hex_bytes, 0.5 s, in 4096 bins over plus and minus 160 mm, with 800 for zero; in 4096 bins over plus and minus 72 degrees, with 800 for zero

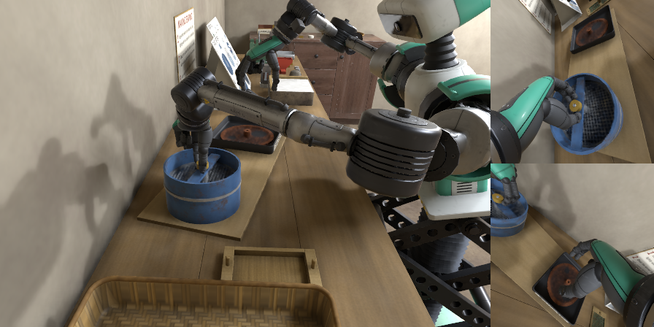R 43 273 963, 1 100 0, -100 1 2, 70, tips 15 4 124, 23 89 125, 7 89 125, -10 40 66, -21 39 59. L -89 369 687, 0 100 -1, 20 -1 -98, 29, tips 15 -24 125, 24 -69 126, 7 -68 125, -10 -42 56, -22 -41 51. Base. Camera 486, 1 48 88, 100 -2 0

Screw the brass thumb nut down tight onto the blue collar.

80080080080080080045180080080080080080080080080080080080080080080081780E7FB7F5806266B1680080080080080080080080080080281F85E80781B869800800800
